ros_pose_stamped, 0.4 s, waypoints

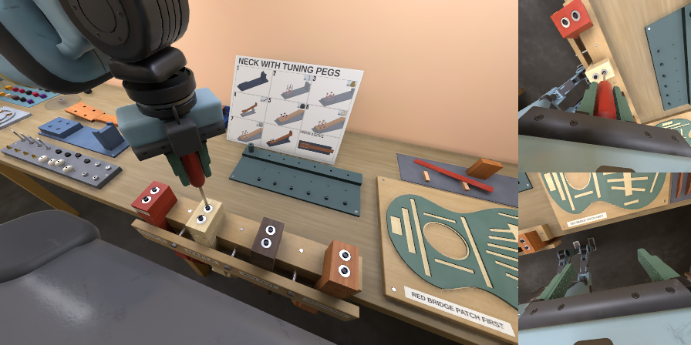R 291 -365 303, 0 0 -100, 0 -100 0, 110. L 345 196 218, 0 1 -100, 78 -63 -1, 26. Base. Head 20 48. Camera 189 27 448, 63 23 -74, 34 -94 0
right_pose: {position: {x: 0.2913, y: -0.3651, z: 0.3027}, orientation: {x: 1.000, y: 0.000, z: 0.001, w: 0.000}}
right_gripper: {position: 0.1100}
left_pose: {position: {x: 0.3453, y: 0.1963, z: 0.2179}, orientation: {x: -0.902, y: -0.431, z: -0.001, w: 0.004}}
left_gripper: {position: 0.0262}
base: {forward: 0.0000, left: 0.0000, turn_left: 0.000}
head: {pan: 0.350, tilt: 0.839}

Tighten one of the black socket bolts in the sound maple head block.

right_pose: {position: {x: 0.2911, y: -0.3652, z: 0.3023}, orientation: {x: 1.000, y: 0.000, z: 0.001, w: 0.000}}
left_pose: {position: {x: 0.3434, y: 0.1954, z: 0.2185}, orientation: {x: -0.638, y: -0.770, z: -0.004, w: 0.004}}
left_gripper: {position: 0.0002}
base: {forward: 0.0000, left: -0.0002, turn_left: 0.000}
head: {pan: 0.349, tilt: 0.839}
